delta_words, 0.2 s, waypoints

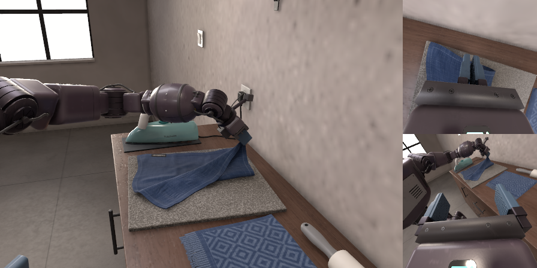R -214 230 225, 24 7 97, 97 8 -24, 94. L 147 429 973, 61 76 23, 35 0 -94, 5. Camera 1395, 0 39 92, 100 -1 0

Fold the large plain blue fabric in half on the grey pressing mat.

R right 0 L left 7 down 17 away 34 ccw 2 open 2
